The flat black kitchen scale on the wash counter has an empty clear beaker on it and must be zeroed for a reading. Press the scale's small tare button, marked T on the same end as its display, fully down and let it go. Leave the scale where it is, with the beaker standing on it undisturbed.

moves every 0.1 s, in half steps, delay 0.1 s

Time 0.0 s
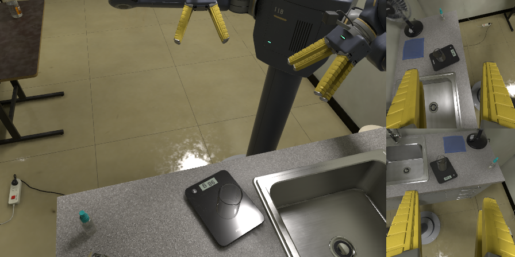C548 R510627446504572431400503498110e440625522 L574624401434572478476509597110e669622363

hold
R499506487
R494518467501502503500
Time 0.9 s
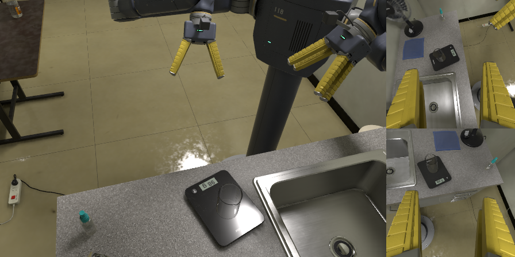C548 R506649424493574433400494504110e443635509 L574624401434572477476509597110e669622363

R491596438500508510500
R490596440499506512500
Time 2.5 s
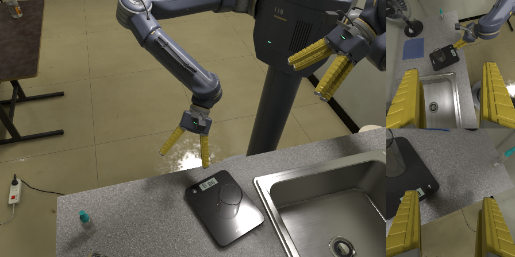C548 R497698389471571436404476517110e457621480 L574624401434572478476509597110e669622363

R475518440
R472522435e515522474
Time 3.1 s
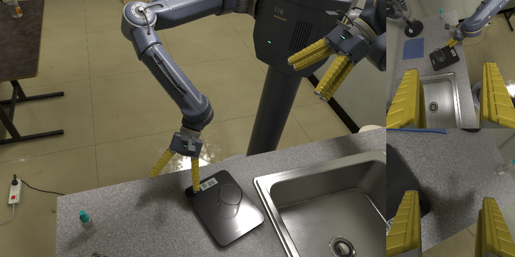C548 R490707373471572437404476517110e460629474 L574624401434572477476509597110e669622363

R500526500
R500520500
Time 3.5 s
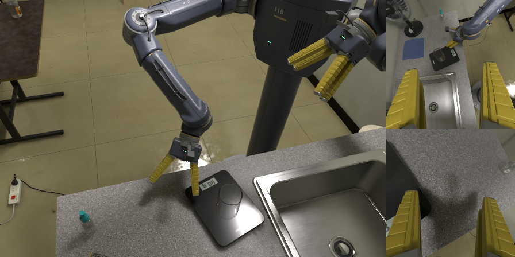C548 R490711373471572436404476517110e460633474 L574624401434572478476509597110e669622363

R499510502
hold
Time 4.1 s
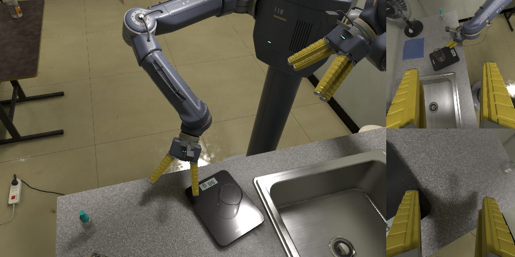C548 R490709373472572436404477517110e460631474 L574624401434572478476509597110e669622363

R513436528
R520432545
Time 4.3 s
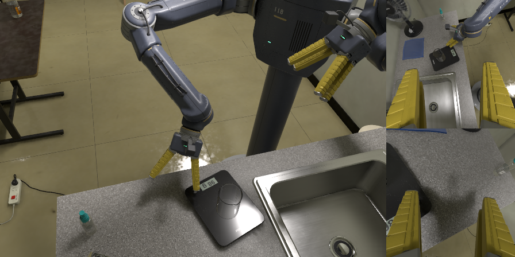C548 R492702376471571436404477517110e459625476 L574624401434572478476509597110e669622363

R526434561
R531436572
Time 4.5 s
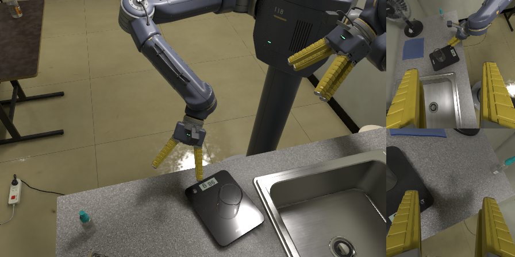C548 R495695383471571436404476517110e458619479 L574624401434572478476509597110e669622363

R534442574e494442527
R528456565
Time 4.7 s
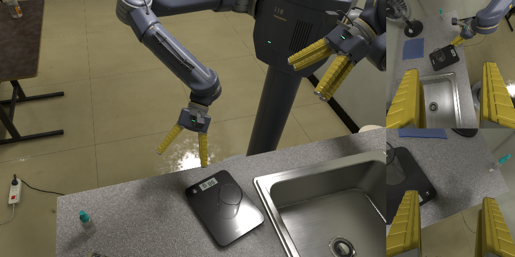C548 R498688391471571436404476517110e456613482 L574624401434572478476509597110e669622363

R521470548
R511484527
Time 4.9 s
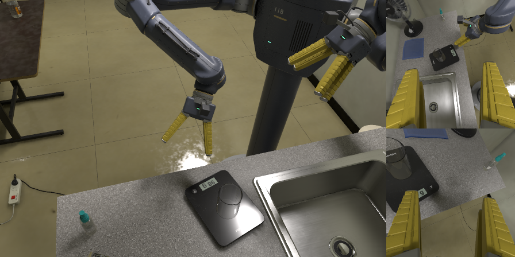C548 R500686395471571436404476517110e456611484 L574624401434572478476509597110e669622363

hold
hold
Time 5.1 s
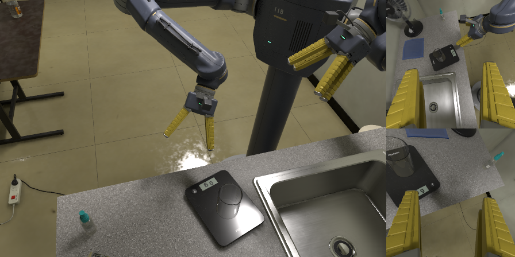C548 R501684397471571436404476517110e456609485 L574624401434572478476509597110e669622363

hold
hold
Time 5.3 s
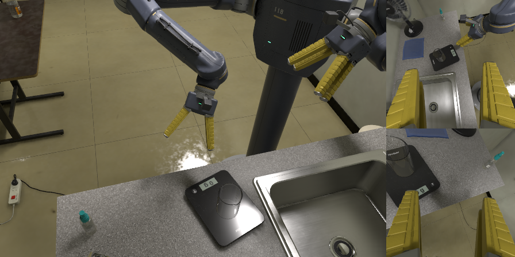C548 R501684397471571436404476517110e456609485 L574624401434572478476509597110e669622363

hold
hold
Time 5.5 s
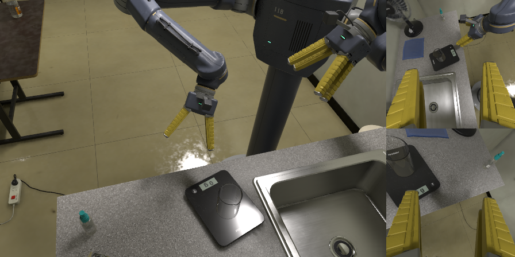C548 R501684397471571436404476517110e456609485 L574624401434572478476509597110e669622363

hold
hold
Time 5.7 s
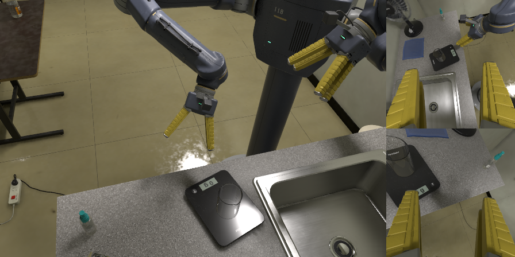C548 R501684397471572436404476517110e456609485 L574624401434572478476509597110e669622363

hold
hold
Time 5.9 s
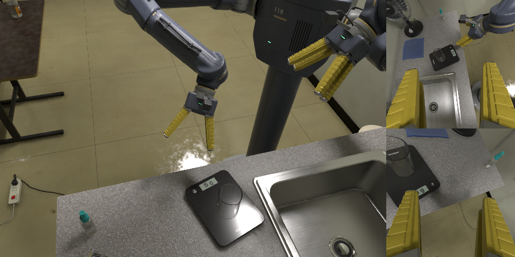C548 R501684397471572436404476517110e456609485 L574624401434572478476509597110e669622363

done
